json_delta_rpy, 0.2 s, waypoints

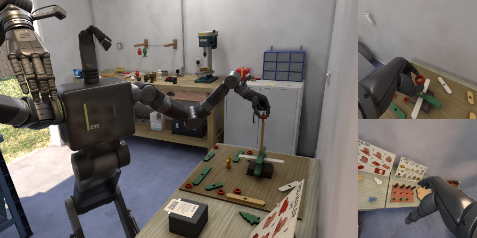R 439 -261 603, 0 0 -100, 100 0 0, 96, tips 15 -12 123, 21 106 124, 4 106 125, -13 107 122, -28 104 102. L 343 672 307, 48 -12 -87, -25 -97 0, 15, tips 16 -25 124, 15 -67 125, 7 -44 65, -10 -42 58, -21 -41 53. Base. Camera 1117 -381 739, -77 55 -33, 60 80 -4

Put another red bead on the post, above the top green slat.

{"right": {"position": {"x": 0.2, "y": -0.1, "z": -0.1}}, "left": {"position": {"x": -0.3, "y": 0.3, "z": -2.3}, "rotation": {"roll": 0.0, "pitch": 0.1, "yaw": 0.0}, "grip": 0.01, "thumb": {"thumb_x": 0.7, "thumb_y": -4.7, "thumb_z": -1.1}, "index": {"index_x": 0.7, "index_y": 5.6, "index_z": -1.1}, "ring": {"ring_x": -0.1, "ring_y": 0.0, "ring_z": -0.6}, "little": {"little_x": 0.5, "little_y": 0.0, "little_z": 0.3}}}
